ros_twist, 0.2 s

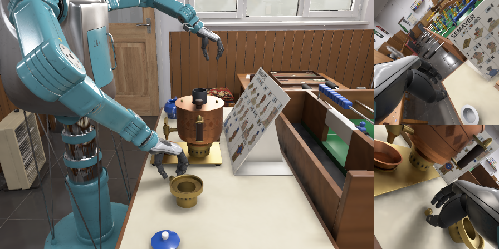R 388 -245 30, 6 2 -100, 94 34 7, 28, tips 15 25 124, 24 68 126, 7 68 126. L 534 336 284, 8 0 -100, -100 1 -8, 28, tips 16 -25 124, 24 -68 125, 6 -68 126. Base. Camera 471 -1015 529, -4 92 -40, 100 4 -1

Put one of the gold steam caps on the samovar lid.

right_twist: {linear: {x: -0.002, y: 0.000, z: -0.035}, angular: {x: 0.00, y: 0.00, z: 0.00}}
right_gripper: {position: 0.028}
right_thumb: {thumb_x: 0.000, thumb_y: 0.000, thumb_z: 0.000}
right_index: {index_x: 0.000, index_y: 0.000, index_z: 0.000}
right_middle: {middle_x: 0.000, middle_y: 0.000, middle_z: 0.000}
left_twist: {linear: {x: 0.000, y: 0.000, z: 0.000}, angular: {x: 0.00, y: 0.00, z: 0.00}}
left_gripper: {position: 0.027}
left_thumb: {thumb_x: 0.000, thumb_y: 0.000, thumb_z: 0.000}
left_index: {index_x: 0.000, index_y: 0.000, index_z: 0.000}
left_middle: {middle_x: 0.000, middle_y: 0.000, middle_z: 0.000}
cmd_vel: {linear: {x: 0.000, y: 0.000}, angular: {z: 0.00}}
